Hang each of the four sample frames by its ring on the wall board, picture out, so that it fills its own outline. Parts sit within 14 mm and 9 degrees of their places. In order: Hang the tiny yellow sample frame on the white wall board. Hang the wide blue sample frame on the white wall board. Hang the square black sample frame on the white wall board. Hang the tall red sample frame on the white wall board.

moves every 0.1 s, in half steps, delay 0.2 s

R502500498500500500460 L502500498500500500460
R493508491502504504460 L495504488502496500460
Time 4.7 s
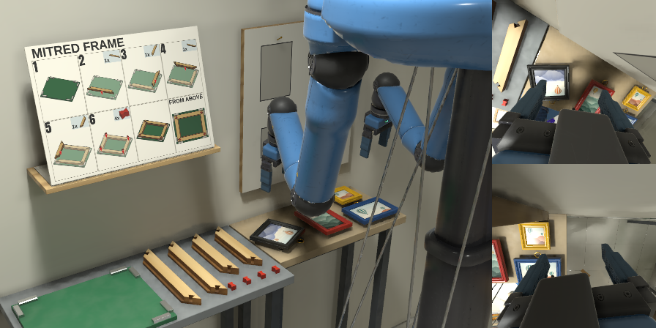C523 R601695734495598517569491572094e625663649 L521696673497598518560487579094e538664587

R478518482505508510460 L485510473506490501460
R465526474507512513460 L477516458510482501500
R458532466510514517462 L470520449514478502460
R456538465512516519500 L468522445514478502466
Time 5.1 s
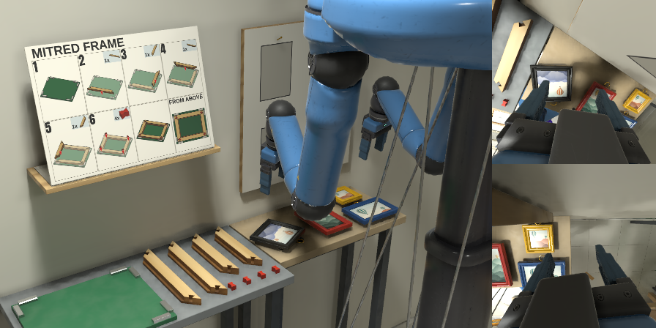C523 R597699731491598520573493568060e626665644 L518698668496598521554484583070e539666580

R456540466512516519500 L468522443514478502500
R465538474508514517500 L473518453512480501500
R476534482505510512500 L482514464510484501500
R489524491505506506500 L490510479506490501500
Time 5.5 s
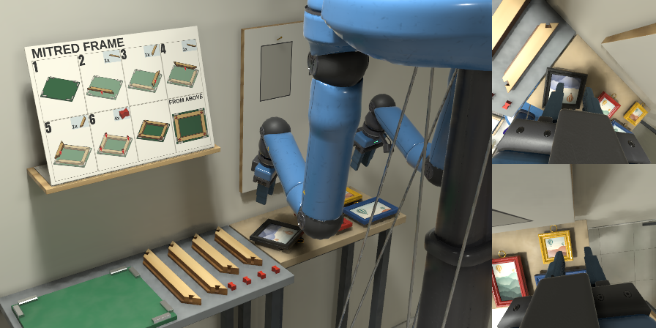C523 R588707724481594529581499559036e628667633 L511702657491595530540476588036e542668565

R498510496502502504500 L495504490
hold
hold
hold
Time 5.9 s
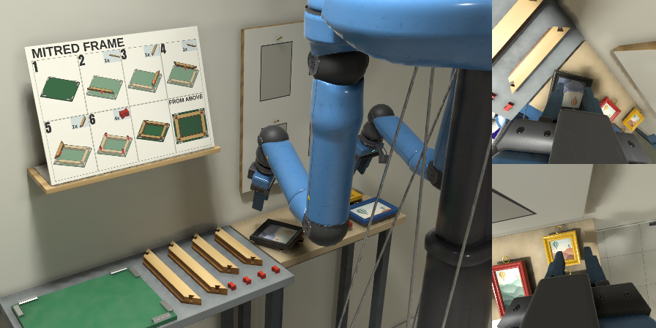C523 R586710723479593531583500556036e629668630 L509703654489594533536473589036e543668561

hold
hold
R502498496 L504500496
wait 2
R500504500
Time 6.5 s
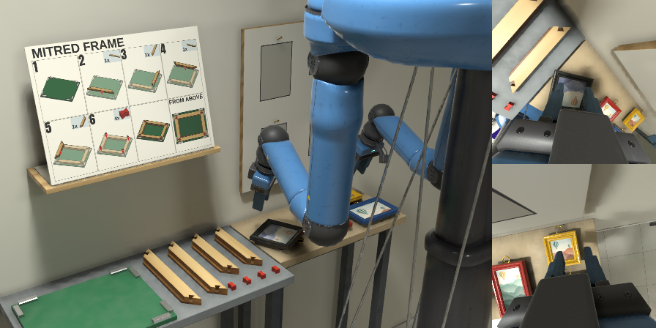C523 R586710723479593531583500557036e629668630 L510703654489594532536474589036e543668561

R498526504
R495550507500498500500
R495558507
R496552504
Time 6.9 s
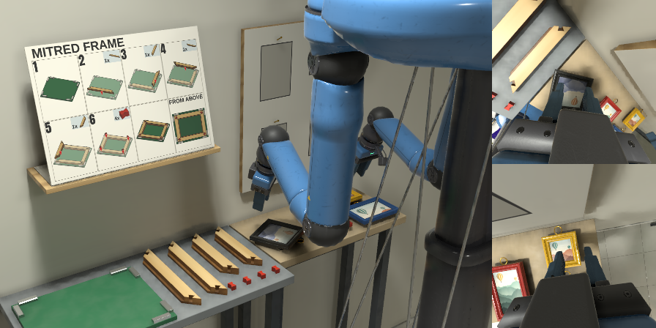C523 R585716724478593531582500557036e629667631 L510703654489594532536474589036e543668561

R498540502
R500528500500500500500
R500518500
R502510498
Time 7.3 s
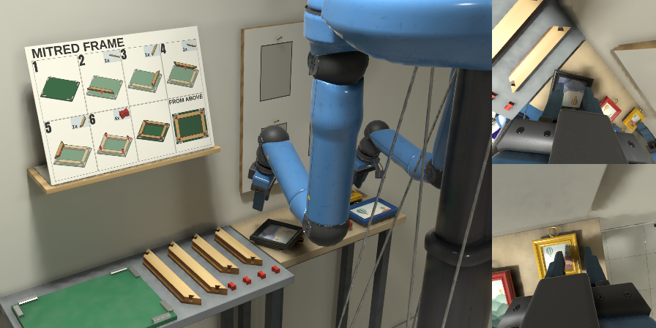C523 R585725725478593531582500557036e628667632 L510703654489594532536474589036e543668561

R502504498
R502502498
hold
R500500498500500500464
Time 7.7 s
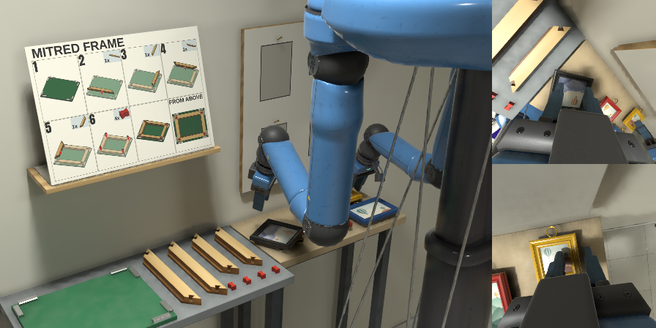C523 R585727725478593531582500557036e628667632 L510703654489594532536474589036e543668561

hold
hold
R502500500
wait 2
R502498498
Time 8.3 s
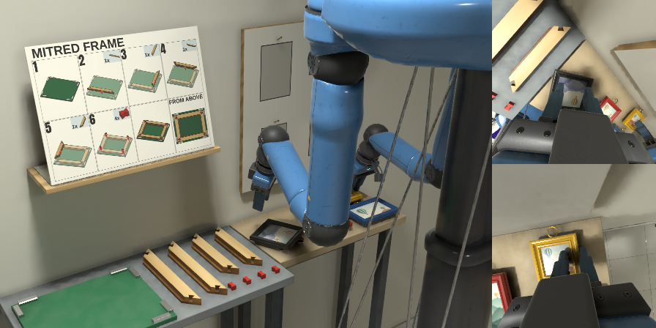C523 R584727725478593531582500557015e628667632 L510703654489594532536474589036e543668561

R502486498
R500472496502500502500
R498460482509498509500
R496456464518496516500 L502500498
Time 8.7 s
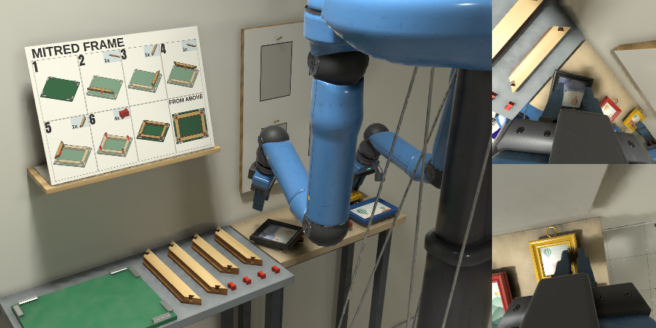C523 R585725725478593531582500557015e628667631 L510703654489594532536474589036e543668561

R498466460520494520500
R500478464518494518500
R502488478511498511500
hold
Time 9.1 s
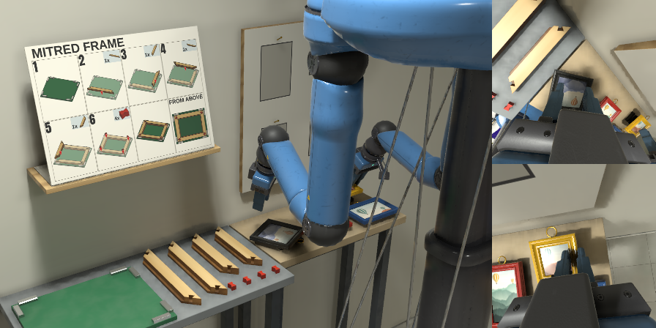C523 R584717719467585541580502560015e634668618 L510703654489594532536474589036e543668561

hold
hold
hold
hold
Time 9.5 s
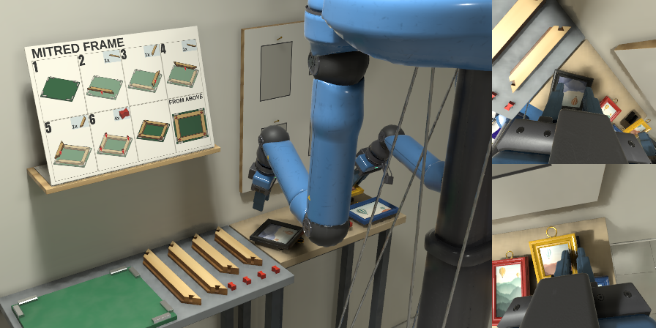C523 R584716717464583543580503560015e635668616 L510703654489594532536474589036e543668561

R502498496
hold
hold
hold
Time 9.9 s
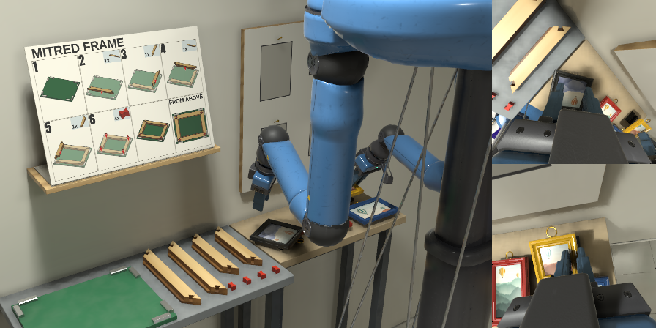C523 R584716717464583543580503560015e635668616 L510703654489594532536474589036e543668561

R499494488507498507500
R494488479514498515500
R489480473520496518500
R483474472524496522500
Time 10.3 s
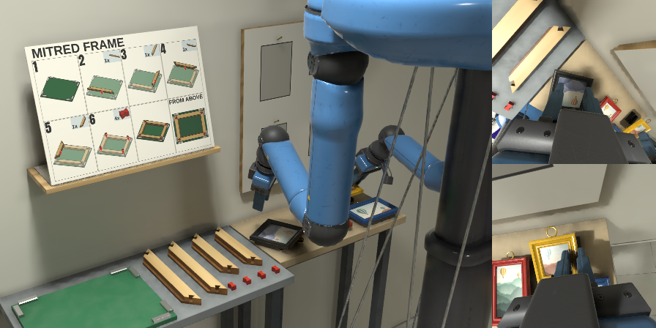C523 R583715716461580546579503561015e636668611 L510703654489594532536474589036e543668561

R477470474527496525500
R472468479529496525500
R466464484529496525500
R464462484527496525500
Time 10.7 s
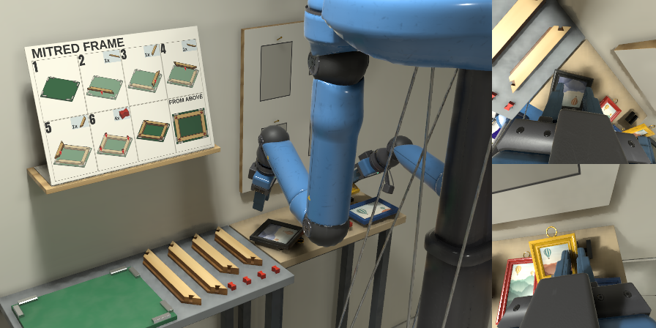C523 R579709710448563558577505564015e641666601 L510703654489594532536474589036e543668561

R462460484527498523500
R458456486529500523500
R456452485529502523500
R454452483531502523500
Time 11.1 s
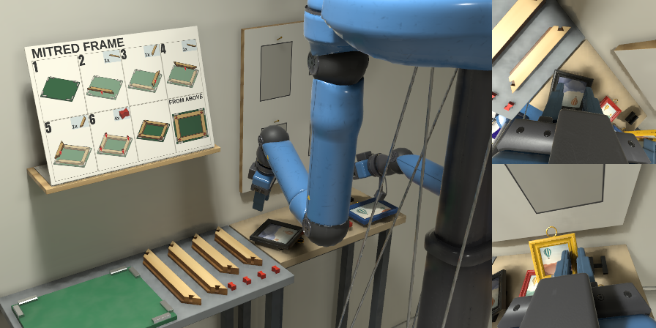C523 R570701707438540568575504566015e646664597 L510703654489594532536474589036e543668561

R453450477530500521500
R453448473528500521500
R452446467529500523500
R452444463529502523500
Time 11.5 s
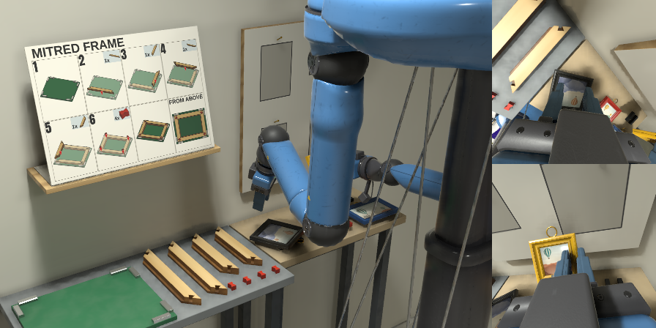C523 R560690704434513574575501566015e651664600 L510703654489594532536474589036e543668561

R450442461529504523500
R448442463529506523500
R444440464528510521500
R440440464526512519500
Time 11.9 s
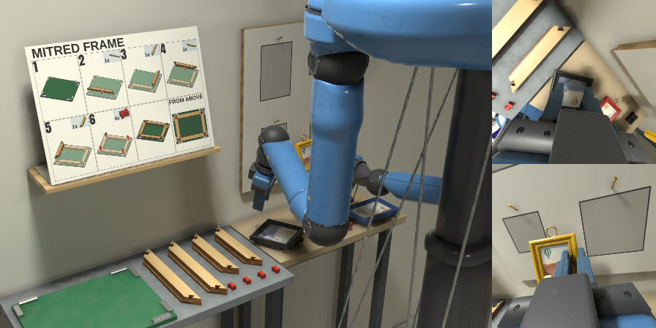C523 R549679696436486576577500564015e651666609 L510703654489594532536474589036e543668561

R445450472522510516500
R460462482515508512500
R479478490
hold
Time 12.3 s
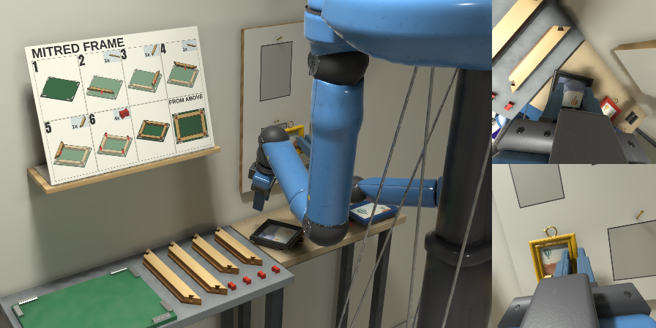C523 R537667690446465576582500558015e641668617 L510703654489594532536474589036e543668561

hold
R504500498
hold
hold
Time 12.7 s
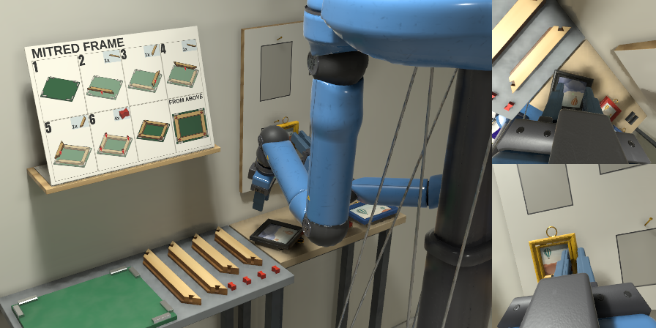C523 R535665690447463576582500557015e640668617 L510703654489594532536474589036e543668561

R500500498
R500500500
R500500500
hold
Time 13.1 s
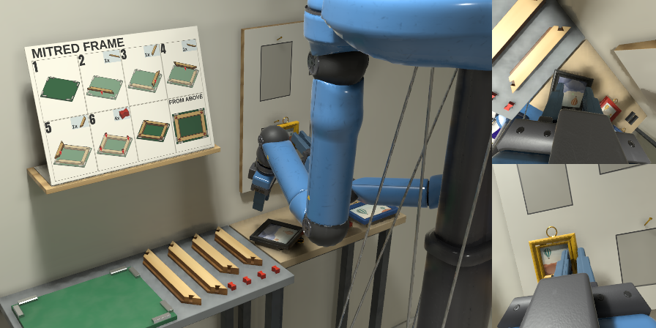C523 R535666690447463576582500557015e640668617 L510703654489594532536474589036e543668561

hold
R492506501502500502500
R485510506
R483508510
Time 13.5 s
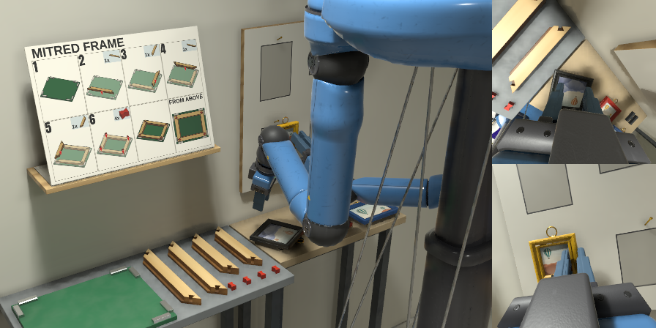C523 R535666690447462576582500557015e639668618 L510703654489594532536474589036e543668561

R485506514
R487504513
R489504513 L502500498
R491508511
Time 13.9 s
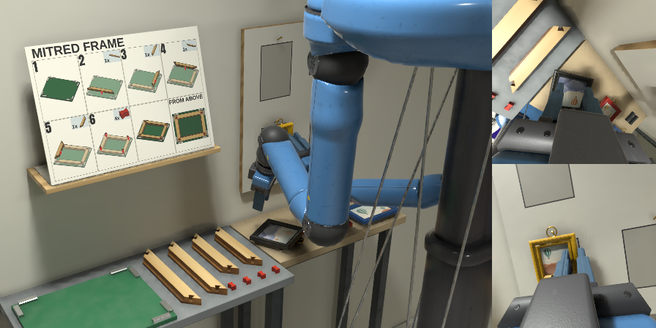C523 R531668693447462576582500557015e634668620 L510703654489594532536474589036e543668561

R493510511
R495512509
R496510504
hold
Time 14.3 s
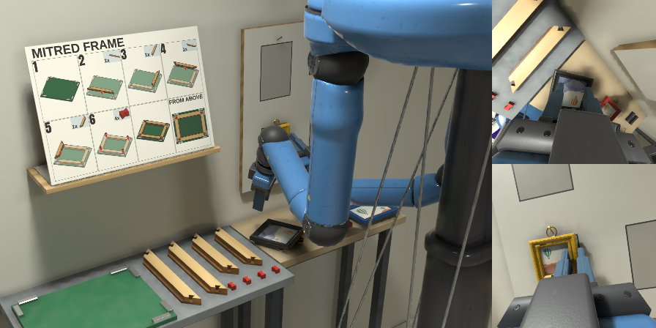C523 R529670696447462576582500557015e631668621 L510703654489594532536474589036e543668561

hold
R502500498
hold
R502502498502500500515
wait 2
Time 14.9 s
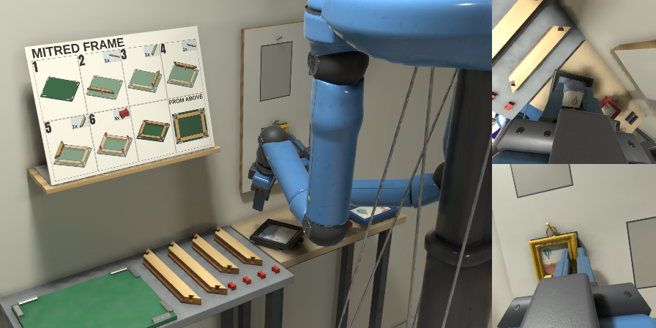C523 R529671696447461576582500557015e630668621 L510703654489594532536474589036e543668561

hold
hold
R502498498
R504498496500498500506
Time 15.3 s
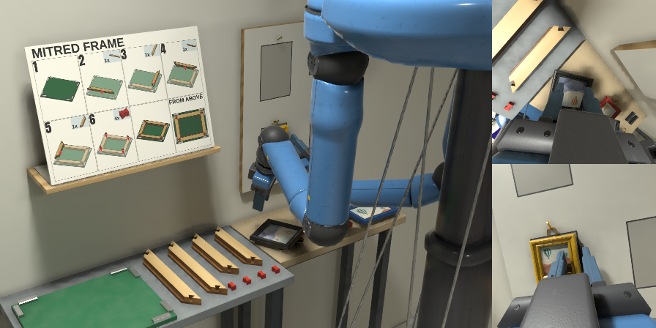C523 R529671696447461576582500557030e630668621 L510703654489594532536474589036e543668561

R516500480
R531504471498500498500
R556518494491496495500
R575534526483490490500 L506500499500498500500
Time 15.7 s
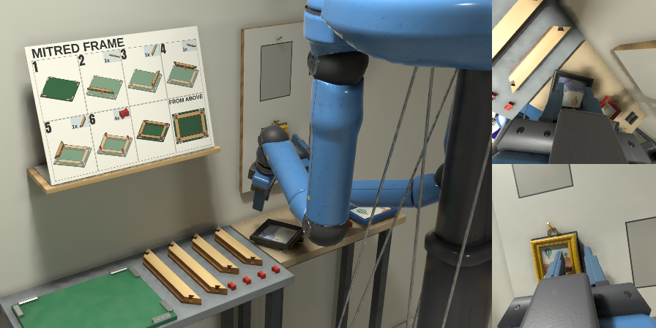C523 R531671694447462575582500558036e635668619 L510703654489594532536474589036e543668561

R583542545474490487500 L519502510500494496500
R580542548472492483500 L536504520497488490500
R573540544470496481500 L549504529497484486500
R564536537470500483500 L552504535497482486500
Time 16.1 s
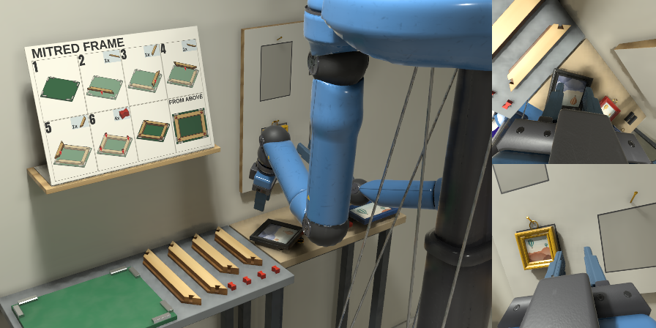C523 R546679700439478576578502563036e647667610 L512704655490594531533473591036e543668563

R547524525477502488500 L541504526497486488500
R530512515485502492500 L526502513499492492500
R521508510491500493500 L519502508499494494500
R519508508491500495500 L519502508500494496500
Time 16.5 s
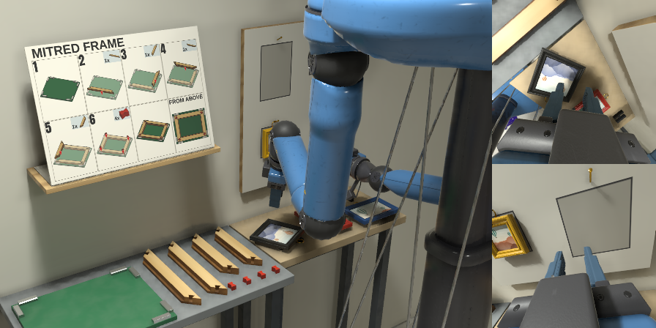C523 R558685707437500578578506562036e648665603 L522705662495596528520474594036e542668568

R521510512489504495500 L519502508500494496500
R524510514489504495500 L519502510499494494500
R521508510489500493500 L521502512499494494500
R527510511487500491500 L530502517497490492500
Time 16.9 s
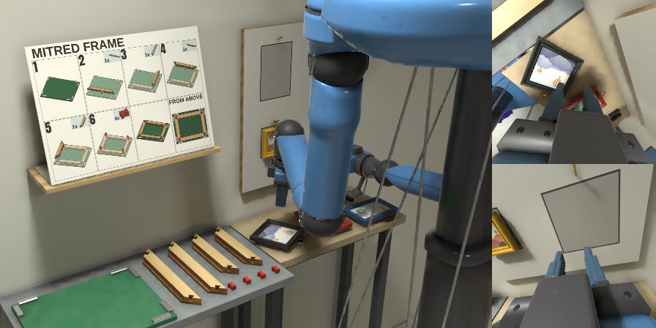C523 R562687710439508579579507561036e648665601 L526705664497596527514473595036e542667570

R538514516483502490500 L538502520497488490500
R542520518479504488500 L543504524497486488500
R548524517474506485500 L552504531497484486500
R552524517470508483500 L558504534496480484500
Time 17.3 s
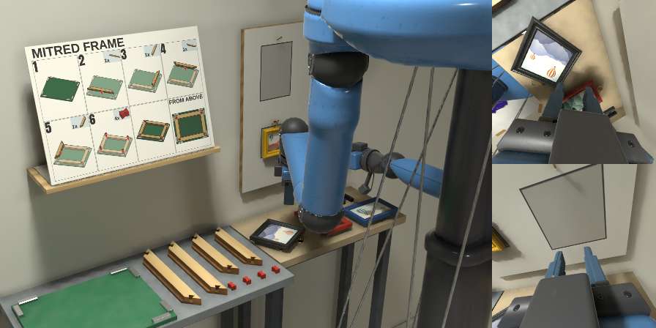C523 R569690713441522577580508559036e646665599 L533706668501597525505475597036e542667576

R554524512470510481500 L562502536496480484500
R553524508470512481500 L562502536496480484500
R553522504472514481500 L562502536496480484500
R553518502472514479500 L562502536496480484500
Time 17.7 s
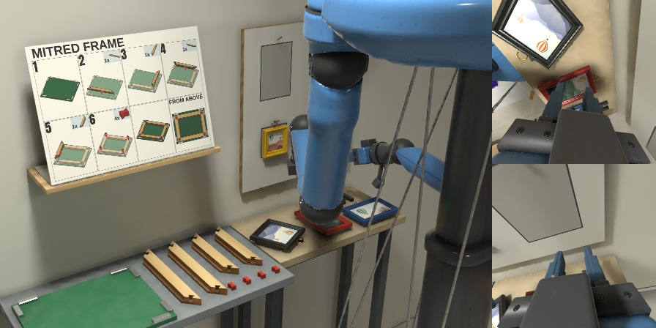C523 R580695716450546573585510552036e642665599 L545707676509597522488479597036e543665584

R554516500474514479500 L562502534496480484500
R558514498474516479500 L560502534496480484500
R566510495474516479500 L560502534496480484500
R574510492474516479500 L562502534496480482500
